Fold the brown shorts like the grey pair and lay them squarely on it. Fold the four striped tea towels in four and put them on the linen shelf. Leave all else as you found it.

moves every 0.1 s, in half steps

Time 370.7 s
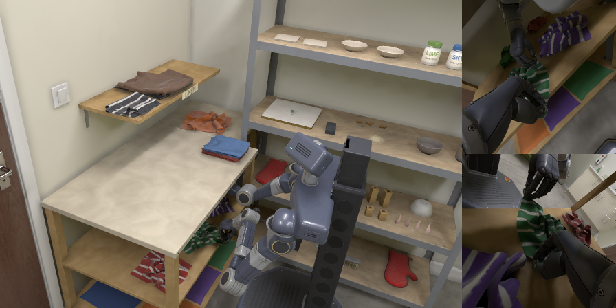C530 R482838651500600496519496402000t515539622i520552624m504556624r487552622l473554609e542791648 L520832615496600503579505439000t515459622i521446625m504447624r487451622l472449609e527813527

R502500499496500499500i500497499
Rt501505499
Rl500499500
Rm500499500r500499500
Ri500496499m500498500l500499500
Rt501505498
Rr500499500l500499500
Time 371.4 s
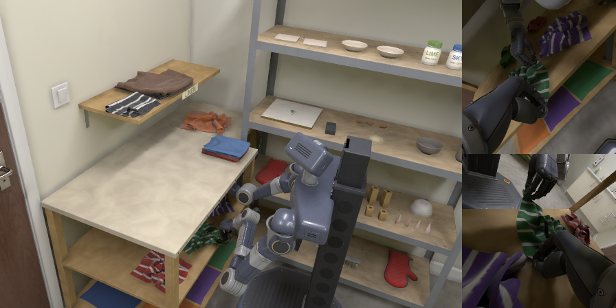C530 R482838651500600494519494402000t516540622i521551624m504554625r487550622l472552609e541790648 L520832615496600503579505439000t515459622i521446625m504447624r487451622l472449609e527813527

Rt501506498i500496499m500498499l500499500
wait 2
R506488498500504500500r500499500 L501498496500502500500
R510478497500512500500 L500496492500504500500
R515476494501518502500l500499500 L498494486501508502500
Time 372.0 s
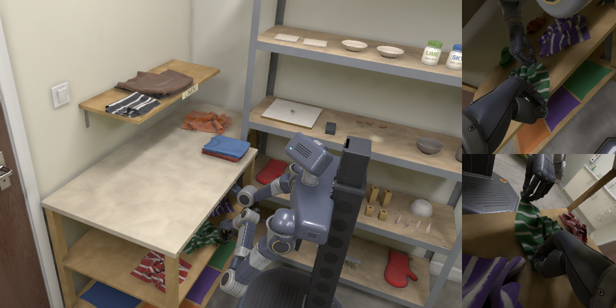C530 R483836651500600494513494401000t515541622i521551624m504553624r487549622l472551609e543793647 L520831614496600503578505438000t515459622i521446625m504447624r487451622l472449609e527813526

R521482492501522504500m500499500 L495494483501512502500
R525490491499526504500 L492494479499514502500
R527494491499526504500 L490494476499516502500
R527496493499526504500i499496499 L487494474501516504500
